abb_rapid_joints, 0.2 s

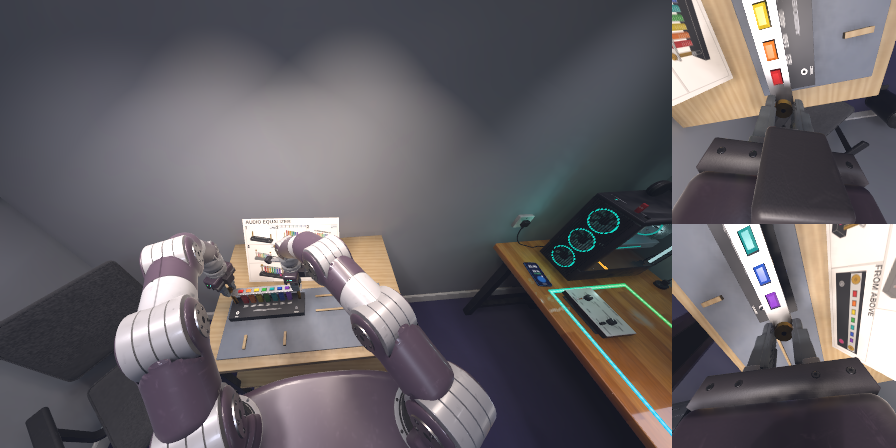R joints -34 70 4 60 -1 47 134, 502 107 147, 0 -2 -100, 99 -16 0, 25. L joints 22 48 36 58 0 39 -134, 502 364 146, -1 0 -100, -93 38 1, 25. Torso joints 898. Base. Camera 26 -4 927, 71 -6 -70, -9 -100 0
T_ROB_R: MoveAbsJ [-34.0,70.5,3.7,59.6,-1.0,46.7,133.7], vmax, fine, tool0;
T_ROB_R: g_MoveTo 25.2;
T_ROB_L: MoveAbsJ [21.5,47.5,35.7,58.5,-0.1,38.6,-133.8], vmax, fine, tool0;
T_ROB_L: g_MoveTo 25.0;
Set_torso [897.6];
Set_base [0.0,0.0,0.0];

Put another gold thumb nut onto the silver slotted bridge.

T_ROB_R: MoveAbsJ [-34.1,70.2,4.0,59.6,-1.2,46.6,148.9], vmax, fine, tool0;
T_ROB_R: g_MoveTo 21.7;
T_ROB_L: MoveAbsJ [21.3,47.1,35.8,58.8,-0.5,37.9,-148.3], vmax, fine, tool0;
T_ROB_L: g_MoveTo 21.5;
Set_base [-0.1,0.1,0.0];
